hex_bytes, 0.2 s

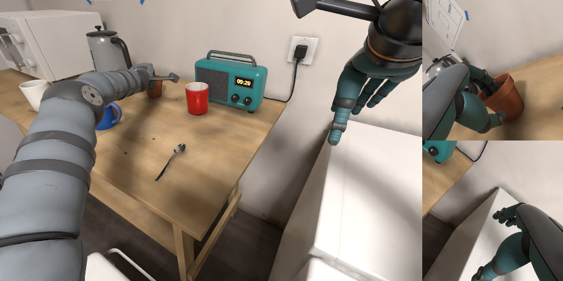R 217 172 282, 0 100 0, 52 0 85, 96, tips 15 -12 123, 21 106 124, 4 106 125, -13 107 122, -28 104 102. L -231 280 722, -13 79 60, 16 62 -77, 34, tips 15 -22 124, 24 -71 126, 6 -71 125, -10 -40 66, -21 -39 60. Camera 1204, 0 61 79, 100 0 0

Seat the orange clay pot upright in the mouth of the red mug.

800800800800800800000800800800800800800800800800800800800800800800801800800800800800B7F7FF7C27FF7FF84D80080083D7FF800800800800800800
